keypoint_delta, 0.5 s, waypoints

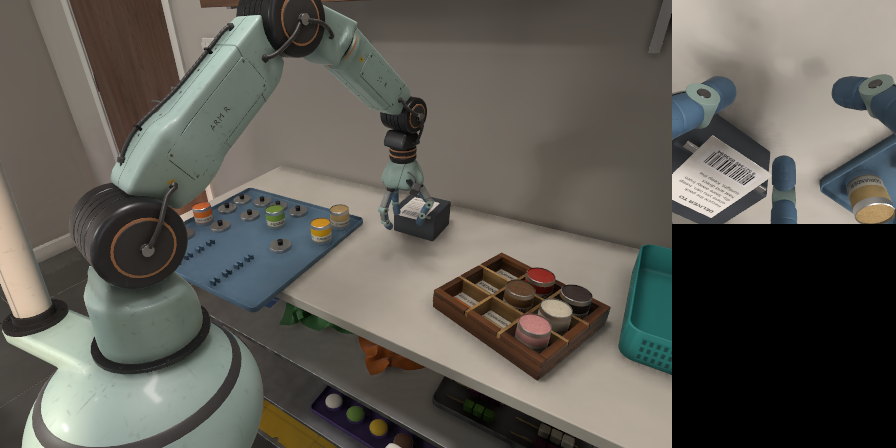R 130 489 877, 1 100 0, -94 1 35, 67, tips 0 -42 146, 36 21 146, -36 21 146. Base. Camera 605, -3 49 87, 100 6 0

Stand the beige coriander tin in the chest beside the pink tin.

R371507643505501502496500503t500500500i500500500m500500500
